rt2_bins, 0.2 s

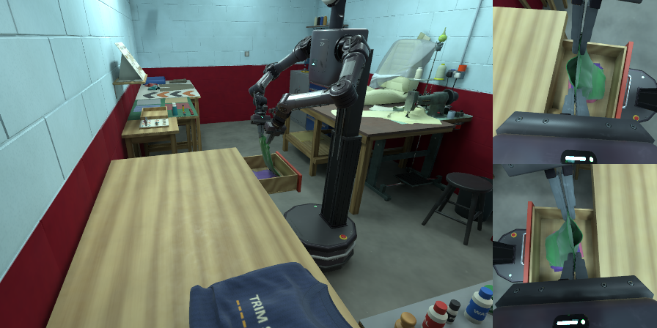R 432 -47 936, 11 48 -87, 99 6 15, 3. L 421 47 935, 21 -40 -89, -98 -13 -18, 3. Base. Camera 924 1395 1463, -24 -87 -42, -96 27 0

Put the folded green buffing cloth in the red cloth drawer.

0 141 128 119 128 128 128 255 140 128 120 128 128 128 255 128 128 128
